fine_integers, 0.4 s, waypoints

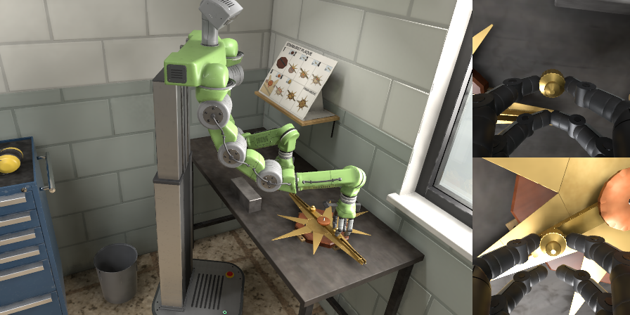R 598 -194 876, 0 0 -100, -5 100 0, 23, tips 19 -17 147, 18 22 147, -18 12 147, -18 -12 147. L 360 26 926, 0 0 -100, -57 82 0, 18, tips 18 17 146, 18 -17 146, -18 -5 142, -18 6 142. Base. Camera 240 -1457 1864, -5 88 -48, 100 8 5
59814,-19406,87567,792,-31371,16,2292,1850,-1709,14670,1842,2183,14702,-1842,1223,14653,-1842,-1198,14667,36010,2636,92586,9451,-29898,42,1806,1847,1745,14612,1842,-1661,14622,-1842,-544,14187,-1842,576,14171,0,0,0

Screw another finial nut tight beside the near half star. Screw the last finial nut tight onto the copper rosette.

59810,-19390,87576,789,-31374,20,193,1850,2046,12379,1842,-2788,11396,-1842,-3114,11445,-1842,3103,11413,36005,2652,92609,9449,-29895,36,315,1847,-19,13838,1842,738,13544,-1842,577,13600,-1842,-456,13640,-2,1,1
